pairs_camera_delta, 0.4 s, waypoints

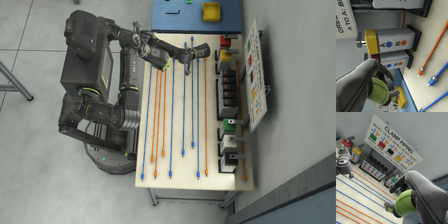R -34 -202 1341, 3 41 91, 100 0 -3, 13, tips 15 27 125, 15 67 125, 6 44 75, -10 40 66, -22 39 60. L 207 -370 1811, 7 -46 88, -100 -2 6, 14, tips 15 -26 125, 15 -66 125, 6 -44 75, -10 -40 66, -21 -39 59. Base. Camera 1607, -1 -42 -91

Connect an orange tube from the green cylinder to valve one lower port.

R: position x=+133 y=+7 z=+18 rotation rx=+1.8 ry=+7.5 rz=-15.7 thumb thumb_x=+0 thumb_y=+1 thumb_z=+0 index index_x=+0 index_y=+1 index_z=+0 middle middle_x=+0 middle_y=+0 middle_z=-1 ring ring_x=+0 ring_y=+0 ring_z=+0 little little_x=+0 little_y=+0 little_z=+0 | L: position x=+1 y=+0 z=+0 grip=-1 thumb thumb_x=+0 thumb_y=+0 thumb_z=+0 index index_x=-1 index_y=+0 index_z=+0 middle middle_x=+0 middle_y=+0 middle_z=+0 ring ring_x=+0 ring_y=+0 ring_z=+0 little little_x=+0 little_y=+0 little_z=+0 | base forward=+0 left=+0 turn_left=+0.0
